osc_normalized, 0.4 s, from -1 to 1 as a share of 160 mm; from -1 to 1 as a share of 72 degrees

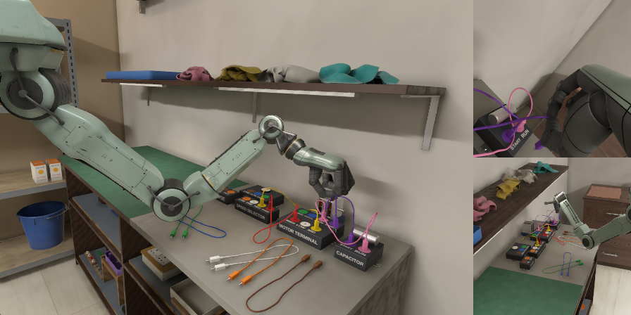R 670 -455 176, 12 -33 -94, 31 -88 35, 0, tips 23 47 128, 28 60 130, 8 54 75, -13 52 67. Base. Camera -25 -810 468, 65 72 -25, 75 -66 3

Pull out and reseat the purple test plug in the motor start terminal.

[-0.214, -0.139, -0.069, 0.020, 0.019, 0.261, 1.00, 0.000, 0.000, 0.000, 0.000, 0.000, 0.000, 0.000, 0.000, 0.000, 0.000, 0.000, 0.000, 0.000, 0.000, 0.000]
